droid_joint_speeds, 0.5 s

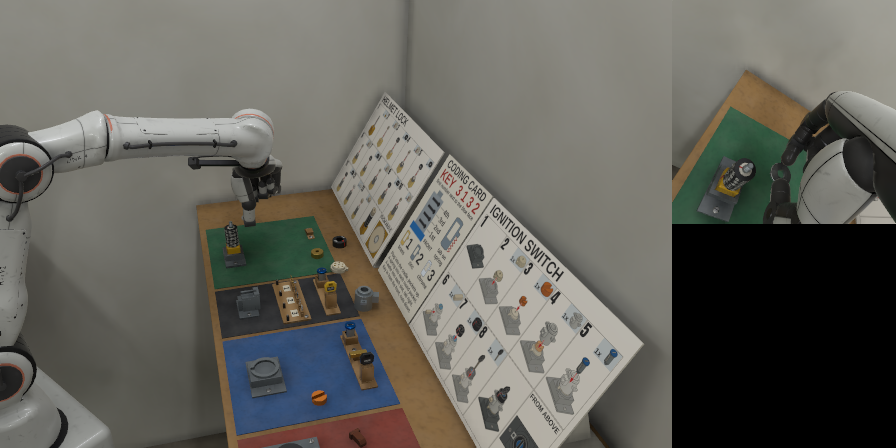R joints 14 12 91 19 72 -96, 650 -9 95, 3 2 -100, 68 73 4, 10, tips 24 44 154, 26 86 157, 9 63 92, -14 60 82, -31 58 74. Torso joints 329. Base. Camera -207 -997 800, 66 57 -49, 64 -76 -1

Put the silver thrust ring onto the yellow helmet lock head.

[-0.02, -0.15, 0.15, 0.00, 0.02, -0.01, 1.00, 0.000, 0.000, 0.000, 0.000, 0.000, 0.000, 0.000, 0.000, 0.000, 0.000, 0.000, 0.000, 0.000, 0.000, 0.000, 0.000, 0.000, 0.000, 0.000]
